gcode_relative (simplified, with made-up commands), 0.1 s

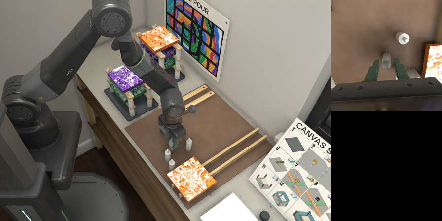R 77 -485 856, 0 0 -100, -81 -59 0, 36. Base. Camera -626 -461 1919, 63 0 -78, 0 -100 0

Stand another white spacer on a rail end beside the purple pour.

G91 G1 X0.3 Y0.2 Z-4.4
